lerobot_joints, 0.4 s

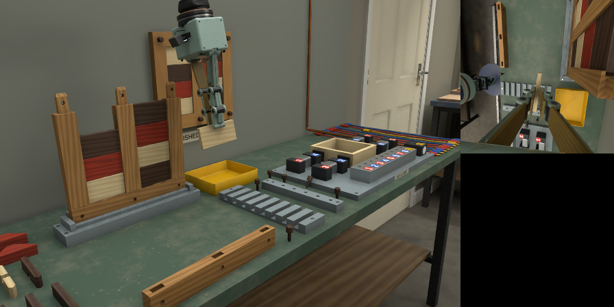R joints -13 41 84 0 66 108, 819 174 225, -18 -5 -98, 98 -10 -18, 11. Torso joints 135. Base. Camera 87 803 412, 71 -65 -28, -69 -73 -3
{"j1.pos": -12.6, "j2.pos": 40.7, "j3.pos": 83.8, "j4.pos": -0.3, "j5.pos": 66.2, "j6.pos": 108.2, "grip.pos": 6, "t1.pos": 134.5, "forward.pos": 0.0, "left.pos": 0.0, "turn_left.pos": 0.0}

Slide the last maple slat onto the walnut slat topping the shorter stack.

{"j1.pos": -17.5, "j2.pos": 43.1, "j3.pos": 71.4, "j4.pos": -0.2, "j5.pos": 76.8, "j6.pos": 112.5, "grip.pos": 0, "t1.pos": 134.6, "forward.pos": 0.0, "left.pos": 0.0, "turn_left.pos": 0.0}
